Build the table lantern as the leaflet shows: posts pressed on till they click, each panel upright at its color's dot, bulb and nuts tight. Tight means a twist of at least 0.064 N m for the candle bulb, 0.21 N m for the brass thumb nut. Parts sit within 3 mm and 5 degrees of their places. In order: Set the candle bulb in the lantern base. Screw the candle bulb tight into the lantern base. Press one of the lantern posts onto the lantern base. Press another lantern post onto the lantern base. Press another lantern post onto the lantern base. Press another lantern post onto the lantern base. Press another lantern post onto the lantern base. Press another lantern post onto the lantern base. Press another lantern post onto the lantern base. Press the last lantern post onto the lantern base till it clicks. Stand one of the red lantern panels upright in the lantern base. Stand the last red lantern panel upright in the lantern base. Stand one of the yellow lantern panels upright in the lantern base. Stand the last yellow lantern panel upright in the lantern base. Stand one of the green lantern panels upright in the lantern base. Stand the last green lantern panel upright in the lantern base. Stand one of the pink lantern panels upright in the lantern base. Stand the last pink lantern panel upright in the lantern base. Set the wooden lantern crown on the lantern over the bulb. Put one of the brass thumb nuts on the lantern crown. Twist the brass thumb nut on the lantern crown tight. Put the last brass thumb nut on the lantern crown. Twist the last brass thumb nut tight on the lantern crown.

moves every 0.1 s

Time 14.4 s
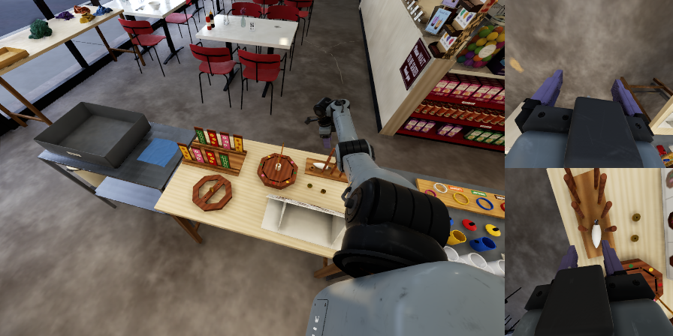C555 R600681419538591486465500406048e578614344 L456684207500600500542500591094e522649147 E434555

R505488500497499493500
hold
hold
hold
hold
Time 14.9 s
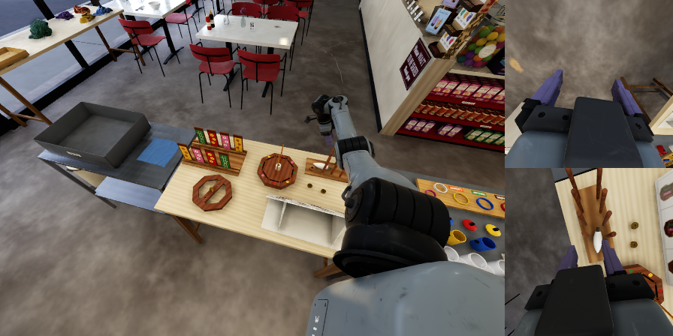C555 R601678419544588484466500406048e578612345 L456684207500600500541500591094e522649147 E434555

B504501498
B514503491
B528506482
B541509475
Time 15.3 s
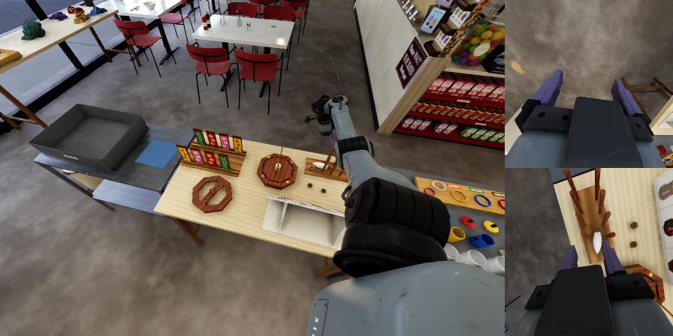C555 R604679417544588483465500406048e580614343 L458686206500600500542500591094e522651146 E434555

B550511469
B555512466
B556512466
B552512468
